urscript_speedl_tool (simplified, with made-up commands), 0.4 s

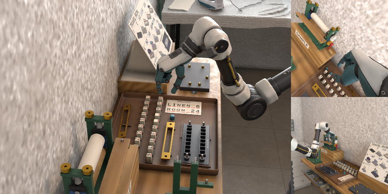R 64 701 1140, -12 99 -4, -97 -12 -23, 15, tips 15 25 125, 16 68 126, 6 43 74, -10 40 66, -22 39 59. Base. Camera 1874, 0 54 84, 100 1 0

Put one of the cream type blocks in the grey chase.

speedl(in_tool([-0.216, 0.001, 0.117, 0.25, -0.05, 0.30]), a=5)
rq_move(214)
set_thumb([0.000, 0.000, 0.000])
set_index([0.000, 0.000, 0.000])
set_middle([0.000, 0.000, 0.000])
set_ring([0.000, 0.000, 0.000])
set_little([0.000, 0.000, 0.000])
set_base([0.000, 0.000, 0.000])
